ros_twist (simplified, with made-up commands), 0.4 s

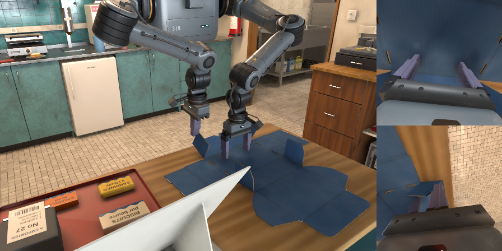R 305 -132 89, -10 0 -99, -99 0 10, 0. L 396 -10 15, 0 0 -100, 1 -100 0, 94. Base. Camera 1086 -636 537, -78 47 -41, 53 85 -2

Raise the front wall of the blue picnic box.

right_twist: {linear: {x: 0.111, y: 0.000, z: 0.014}, angular: {x: 0.00, y: 0.17, z: 0.00}}
right_gripper: {position: 0.000}
left_twist: {linear: {x: 0.000, y: 0.000, z: 0.000}, angular: {x: 0.00, y: 0.00, z: 0.00}}
left_gripper: {position: 0.094}
cmd_vel: {linear: {x: 0.000, y: 0.000}, angular: {z: 0.000}}
